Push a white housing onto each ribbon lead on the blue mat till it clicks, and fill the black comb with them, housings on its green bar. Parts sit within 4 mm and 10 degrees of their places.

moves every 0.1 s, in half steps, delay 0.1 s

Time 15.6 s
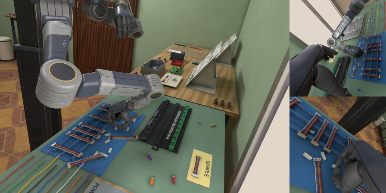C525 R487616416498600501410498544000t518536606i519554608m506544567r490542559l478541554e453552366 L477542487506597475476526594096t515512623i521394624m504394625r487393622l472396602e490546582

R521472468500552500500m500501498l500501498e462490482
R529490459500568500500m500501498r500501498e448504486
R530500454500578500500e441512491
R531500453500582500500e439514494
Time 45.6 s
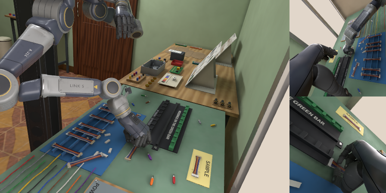C525 R508621399501600500594498465000t517539605i519556605m507544564r490541557l479541552e414563368 L477542487506597475476526594096t515512623i521394624m504394625r487393622l472396602e490546582

R499474501t502512493i502489495m500501499
R499468501t499494503i498505504m500499508r500499507l501498506
R497466500t499494503i498505504
R497478500
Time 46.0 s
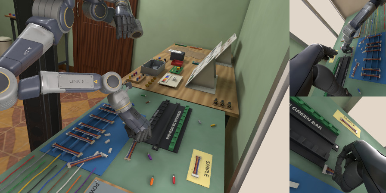C525 R508616399502600500594498465000t518540604i520554606m507543567r490541560l479540555e414562367 L477542487506597475476526594096t515512623i521394624m504394625r487393622l472396602e490546582

Ri499502501m499500505
Rt500499501r500500502l500500502
Rt500498500i499502500
R499492501t500493500i499507500r500500502l500500502
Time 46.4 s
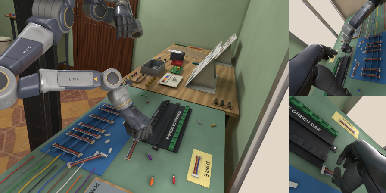C525 R507614399502600500594498465000t517536606i518558608m506543574r490540564l479539558e414561367 L477542487506597475476526594096t515512623i521394624m504394625r487393622l472396602e490546582

R499484501i499506500
R497476500
R497470500
R499476501
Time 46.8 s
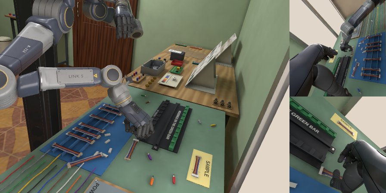C525 R507609399502600499594498465010t517529606i518564608m506543574r490541566l479539560e415560366 L477542487506597475476526594096t515512623i521394624m504394625r487393622l472396602e490546582

hold
hold
R484506499500494500500t500501500i500499500
R472510499501488501500t500502500i500498499l500500499
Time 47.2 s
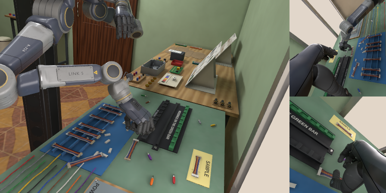C525 R507609399502600500594498466010t517529606i518565608m506543574r490541566l479539560e415559366 L477542487506597475476526594096t515512623i521394624m504394625r487393622l472396602e490546582

R469510499500484503500t500500501i500499500l501500500
R470510500500486503500t500500501
R482508500500492500500
hold
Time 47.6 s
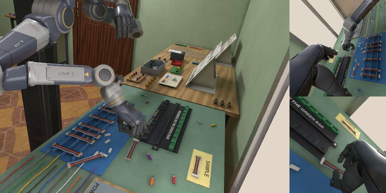C525 R501611399500600500597500475009t517530607i518564608m506543574r490541566l479539560e408555365 L477542486506597475476526594096t515512623i521394624m504394625r487393622l472396602e490546582

hold
hold
Rt504502500i500503501m500500501
Rt524514502i498519509m500501514r500499507l500500501
Rt542531495i498547508m498530546r498507532l499500514
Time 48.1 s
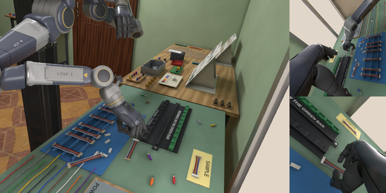C525 R501611399500600500597500476008t520531607i518566609m506543575r490540566l479539560e407554365 L477542486506597475476526594096t515512623i521394624m504394625r487393622l472396602e490546582

Rt542547482i506567492m498582544r494547553l492520539
Rt522553470i509553484m499601513r491592533l482561538
Rt499545470m501575485r494590501l480580509
Rt487528480i505509492r499554481l485559488
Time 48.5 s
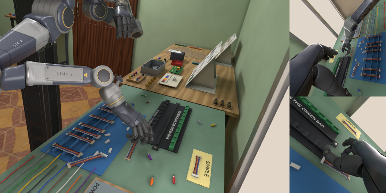C525 R501611399500600500597500476034t568576593i521631608m504617625r484586622l472560600e407554365 L477542486506597475476526594096t515512623i521394624m504394625r487393622l472396602e490546582

Rt490512493i502500500m500506495r501516489l495524486
Rt496495504i495479517m499481512r501495503l499504497
Rt496479512i491446527m499433515r502457517l502483510
Rt485464512i492421520m501404483r506415497l513440510
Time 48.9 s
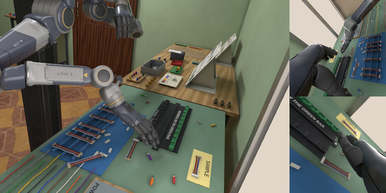C525 R501611399500600500597500476022t557602576i524634606m504643612r483637605l457618589e407554365 L477542486506597475476526594096t515512623i521394624m504394625r487393622l472396602e490546582

Rt473456503i498431506m503423457r507416461l518426483
Rt473462495i501461497m502465457r504449451l515444459
Rt481476496r502486468l510480463
Rt490489496i500494498m500498493
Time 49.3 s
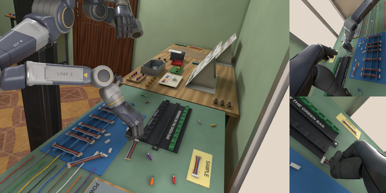C525 R501611399500600500597500476000t532556585i517552626m506545584r489541580l475541578e407554365 L477542486506597475476526594096t515512623i521394624m504394625r487393622l472396602e490546582

Rt495498498m500500495r500500494l501500495
R502508507t497498498i500498500r500501495
R505522518500498500500i500499500
R505528521i500500501
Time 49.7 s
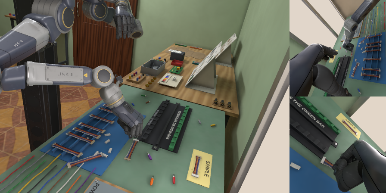C525 R501612399500600500597500476000t522546581i517547624m506544575r490540567l478539560e407555365 L477542486506597475476526594096t515512623i521394624m504394625r487393622l472396602e490546582

R502524513
R500516503
R497510500
R497506500500500500500
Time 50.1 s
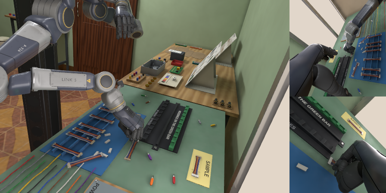C525 R502617402500600500597500476000t521544580i518547624m506544574r490541566l478539560e409559367 L477542487506597475476526594096t515512623i521394624m504394625r487393622l472396602e490546582

hold
hold
Ri500502501
hold
R503498500i499502501
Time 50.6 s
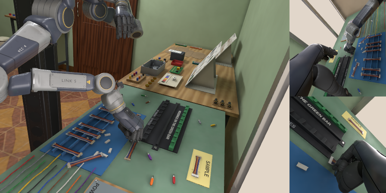C525 R502618402500600500597500476000t521544580i518547624m506544574r490541566l478539560e409559367 L477542487506597475476526594096t515512623i521394624m504394625r487393622l472396602e490546582

R508498500
R515500498
R518500498
R514498496e519496493
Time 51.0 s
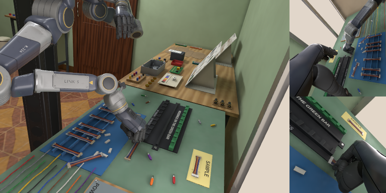C525 R505618401500600500597500476000t521544580i517547624m506544574r490541566l478539560e412560367 L477542487506597475476526594096t515512623i521394624m504394625r487393622l472396602e490546582

R508498497
R503496500i500501500
R496492502
R496482502
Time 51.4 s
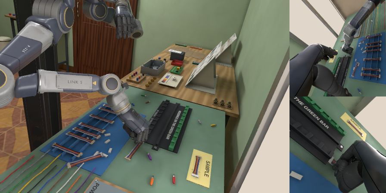C525 R506618401500600500597500476000t521544580i517546624m506544574r490541566l478539560e413559366 L477542486506597475476526594096t515512623i521394624m504394625r487393622l472396602e490546582

R497472500
R499464501i500502501
R499464501
R497476500
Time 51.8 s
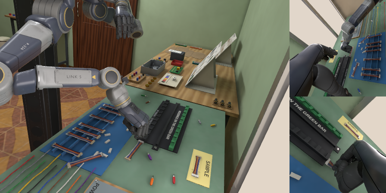C525 R506612401500600500597500476000t521544580i518546624m506544574r490541566l478539560e413557365 L477542486506597475476526594096t515512623i521394624m504394625r487393622l472396602e490546582

hold
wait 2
Rt500500502i499503501
Rt499498518i497518504
Rt497481538i497538504
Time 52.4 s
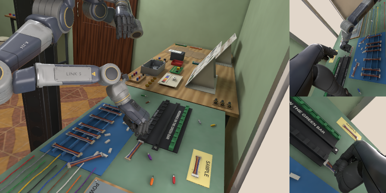C525 R506610401500600500597500476000t521544581i517548625m506544574r490541566l478539560e414556364 L477542486506597475476526594096t515512623i521394624m504394625r487393622l472396602e490546582

Rt495458540i498544500
Rt495448523i500540495l501500500
Rt498464506
Rt499482498
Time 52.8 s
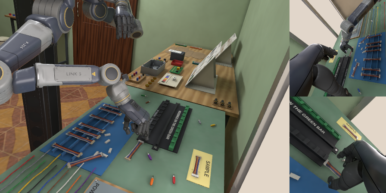C525 R506610401500600500597500476046t516507625i515592627m506544574r490541566l478539560e414556364 L477542486506597475476526594096t515512623i521394624m504394625r487393622l472396602e490546582

Rt500493499
hold
hold
R505528486499524499500t500502501i500498501
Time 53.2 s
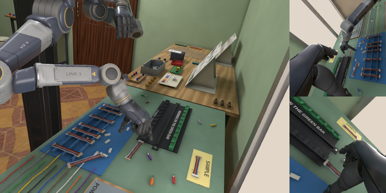C525 R506610401500600500597500476070t515488623i515602625m506544574r490540566l479539560e414556364 L477542486506597475476526594096t515512623i521394624m504394625r487393622l472396602e490546582

R510552471500544497500t500510501i500489500
R504536480500532497500t500515500i500489500
R500510494t500513501i500490496
Ri500489485
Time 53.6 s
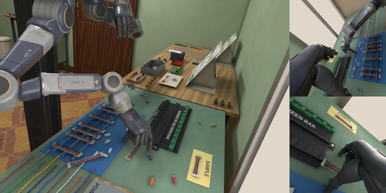C525 R507617397501600500590499456050t515501626i515589625m506544574r490540566l479539560e413565370 L477542486506597475476526594096t515512623i521394624m504394625r487393622l472396602e490546582

Ri501488483
Rt500501497i501490487
Rt500504494i501490495
Rt500509487i501490499
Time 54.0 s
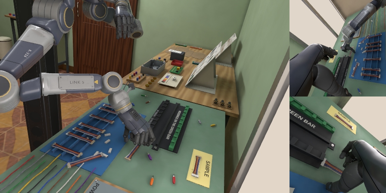C525 R507617397501600499590499456041t515504624i516576608m506544574r490540566l479539560e414565370 L477542487506597475476526594096t515512623i521394624m504394625r487393622l472396602e490546582

Rt501511484i501489500
Rt501510487i501495500
Rt501509493i500496500
Rt501510498i500498500
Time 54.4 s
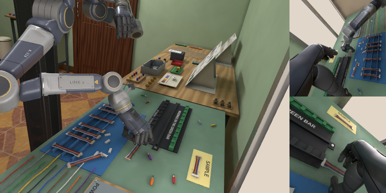C525 R507617397501600499590499457021t516519607i518565608m506544574r490540566l479539560e414565370 L477542487506597475476526594096t515512623i521394624m504394625r487393622l472396602e490546582

Rt501511500
Rt500504500i500498499
Rt500503498i501492497m500500498r500500498l500501498
Rt501502500i500499500m501500500r500499500l500500499
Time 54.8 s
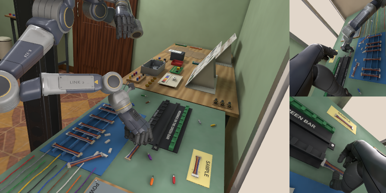C525 R508617397501600499590499457011t517527607i518563608m506544574r490540566l479539560e414565370 L477542487506597475476526594096t515512623i521394624m504394625r487393622l472396602e490546582

Rm500500501r500500501
R502506504t500502500i499504501r500500501l500500501
R508516512t500501500
R506522514i500501500
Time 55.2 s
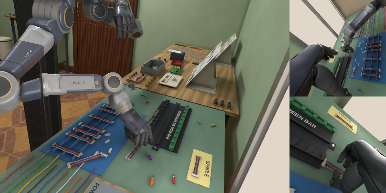C525 R508618397501600499590499457008t517530606i518563608m506544574r490540566l478539559e414565370 L477542487506597475476526594096t515512623i521394624m504394625r487393622l472396602e490546582

R502520507
R499514501
R497510500
R497506500
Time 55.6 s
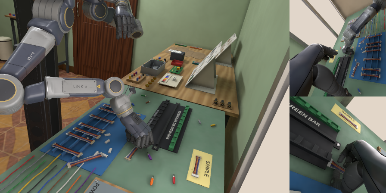C525 R509622399501600499590499457008t517530606i518564608m506544575r490540566l478539560e415568371 L477542487506597475476526594096t515512623i521394624m504394625r487393622l472396602e490546582

R499502501
hold
hold
Rt500505500i500495500
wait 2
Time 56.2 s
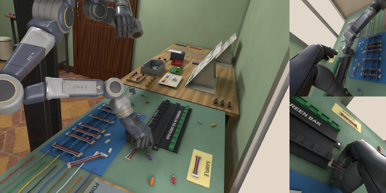C525 R509623399501600499590499457007t517531606i518563607m506544575r490540566l478539560e415568372 L477542487506597475476526594096t515512623i521394624m504394625r487393622l472396602e490546582

Ri500498500
Rt501501498i501496498m500500499
Rt501509494i502489494m500500497r500500497l501500498
Rt502516490i503483489
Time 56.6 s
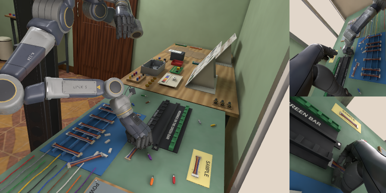C525 R509623399501600499590499457002t517534606i518560608m506543574r490540566l478539560e415568372 L477542487506597475476526594096t515512623i521394624m504394625r487393622l472396602e490546582

Rt502517490i504483490m500500497r500500497l501500497
Rt502518490m500500497r500500497l501500497
R499500501t502516491i503484491m500500497r500500497
Rt501515492i503485492m500500497r500500497l500500498
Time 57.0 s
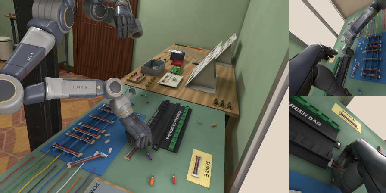C525 R509623399501600499590499457002t518534606i518559608m506544570r490540562l479539556e415568372 L477542486506597475476526594096t515512623i521394624m504394625r487393622l472396602e490546582

R499496501t501514492i503487492m500500497r500500497l500500498
R499492501t501512493i502488493m500500497l500500498e505494494
R500484500t501511494i502489494m500500497r500501497l500501498
R499482501t501510495i502490495m500500497l500501498
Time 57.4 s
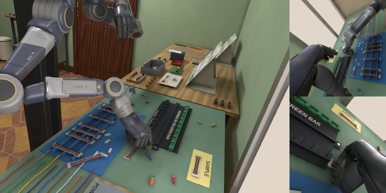C525 R509622399501600499590499457002t518534607i518558608m506544566r490540559l479539554e415567371 L477542486506597475476526594096t515512623i521394624m504394625r487393622l472396602e490546582

R497488500t501509495i502491495m500501498
Rt501508495i502492495m500501498r499501499l500501499
Rt501508496i502493496m500501499
Rt500507496i501493496r500502499l500501499
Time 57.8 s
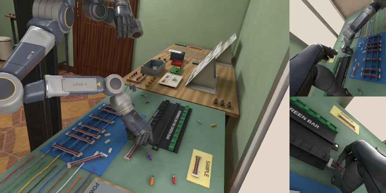C525 R509620399501600499590499457003t518534607i519558608m506544563r490541557l478541552e416567370 L477542487506597475476526594096t515512623i521394624m504394625r487393622l472396602e490546582

hold
hold
hold
R499488501
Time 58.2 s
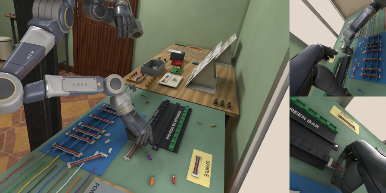C525 R509620398501600499590499457003t518533607i518558608m506545563r490543556l478542551e416566370 L477542487506597475476526594096t515512623i521394624m504394625r487393622l472396602e490546582

R499476501
R499466501
R495458503500498500500
R482452511500488500500
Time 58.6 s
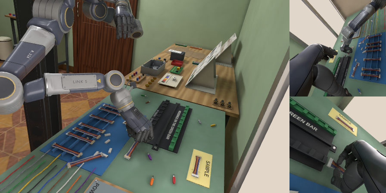C525 R509614399501600499590498457003t518533607i518558608m506545563r490543556l478542551e416565369 L477542487506597475476526594096t515512623i521394624m504394625r487393622l472396602e490546582

R465456525500476500500
R442484542500460500500e452446479
R428518554500450500500e450416466
R435536546500456500500e473416468
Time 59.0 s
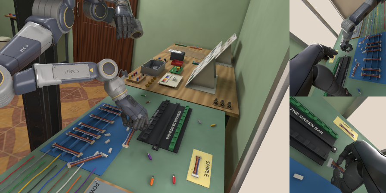C525 R500608405502600499598498479003t518533607i518558608m506545563r490543556l478542551e408552364 L477542487506597475476526594096t515512623i521394624m504394625r487393622l472396602e490546582

R452542533501468501500e499436475
R476544518501482501500e512468484
R492542506e510500498
R497532503e500514503
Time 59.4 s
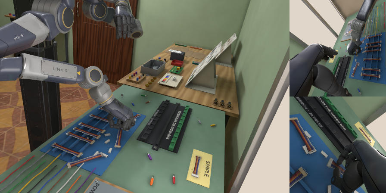C525 R491616411501600500600499499003t518533607i518558608m506545563r490543556l478542551e408544361 L477542487506597475476526594096t515512623i521394624m504394625r487393622l472396602e490546582

R497520500e499514504
R497510500e500508503
Re501502501
hold
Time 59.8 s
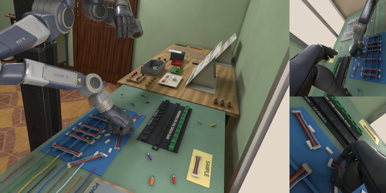C525 R491622411501600500600499499003t518533607i518558608m506545563r490543556l478542551e408547361 L477542487506597475476526594096t515512623i521394624m504394625r487393622l472396602e490546582

hold
Rt500505497i501495497
R500498500t500502499i500498499
Rt500499500i500501500
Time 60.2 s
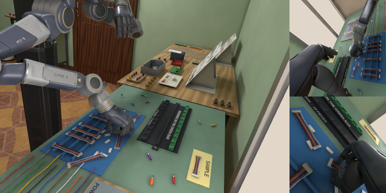C525 R491622411501600500600499499003t518533606i518558608m506545563r490543556l478542551e408547361 L477542487506597475476526594096t515512623i521394624m504394625r487393622l472396602e490546582

Rt500497500i500502500
Rt500496501i499504500
Rt500497500i499506500m500499504r500498502l500499501
Rm500498507r500498506l501498505
